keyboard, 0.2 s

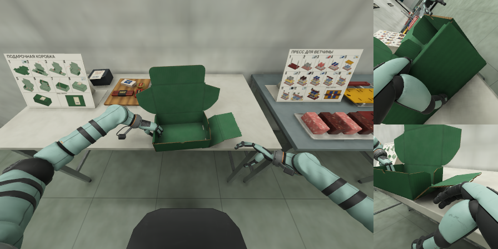R 239 510 235, -78 61 -10, -32 -25 92, 67, tips 13 0 104, 18 79 105, 4 80 105. L -153 526 354, 16 99 3, -98 17 -9, 5, tips 13 -33 103, 17 -50 105, 4 -51 104. Base. Head 0 43. Camera 1347, 0 78 63, 100 0 0

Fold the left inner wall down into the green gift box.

R> d2 f4 w39 k8 e7 j5 x7 thumb 0 5 1 index 0 -4 1 middle 0 -1 0 L> x5
